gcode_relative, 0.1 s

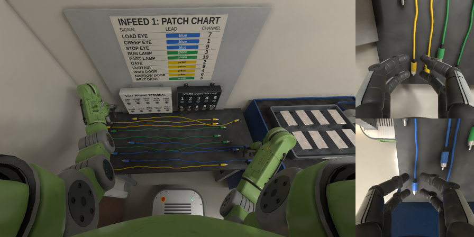R 315 -389 49, 0 3 -100, 100 6 0, 18, tips 18 -17 146, 18 17 147, -18 17 147, -18 -17 147. L 568 428 48, 0 -3 -100, -100 -4 0, 20, tips 18 18 146, 18 -18 146, -18 -17 146, -18 17 146. Base. Head 0 57. Camera 103 1 785, 54 0 -84, 0 -100 0

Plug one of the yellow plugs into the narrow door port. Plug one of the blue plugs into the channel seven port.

T1 G91 G1 X-0.1 Y0.2 Z-3.1 A0.0 B0.0 C-0.5 S19.2
T2 G91 G1 X-0.2 Y-0.3 Z-2.9 A0.0 B0.0 C0.3 S19.8
